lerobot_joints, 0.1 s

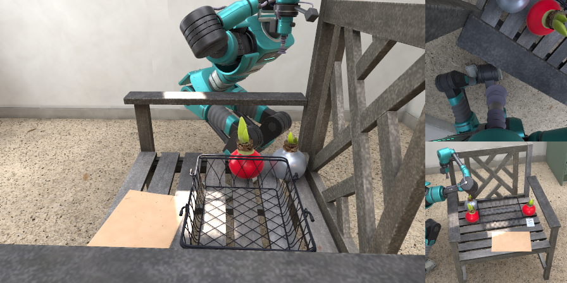R joints 164 60 -78 122 -59 111 -110, 353 -186 337, 0 0 -100, 0 -100 0, 40. Torso joints 50. Camera 817 -894 489, -64 60 -48, 68 73 0
{"j1.pos": 163.8, "j2.pos": 59.7, "j3.pos": -78.3, "j4.pos": 121.9, "j5.pos": -58.6, "j6.pos": 110.8, "j7.pos": -110.4, "grip.pos": 100, "t1.pos": 49.6}

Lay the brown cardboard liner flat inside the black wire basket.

{"j1.pos": 163.8, "j2.pos": 59.7, "j3.pos": -78.3, "j4.pos": 121.9, "j5.pos": -58.6, "j6.pos": 110.8, "j7.pos": -110.4, "grip.pos": 100, "t1.pos": 49.6}
